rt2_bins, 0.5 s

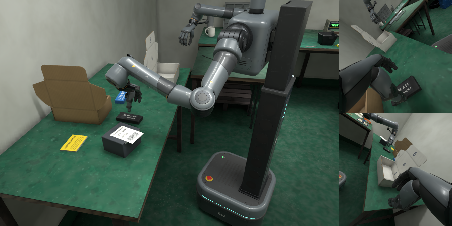R 566 -290 179, 2 17 -99, 15 97 17, 31, tips 17 23 123, 26 70 125, 6 71 125, -15 71 121. L 434 446 94, 9 0 -100, -28 96 -2, 74, tips 17 -2 124, 28 -92 125, 6 -92 125, -13 -40 67. Base. Camera -258 1156 662, 48 -70 -54, -83 -55 -2

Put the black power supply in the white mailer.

0 128 128 128 128 128 128 174 128 128 128 128 128 128 128 128 128 128 128 128 148 134 90 132 119 128 68 128 128 128 128 128 128 128 128 128 128 128 128 128 128 128
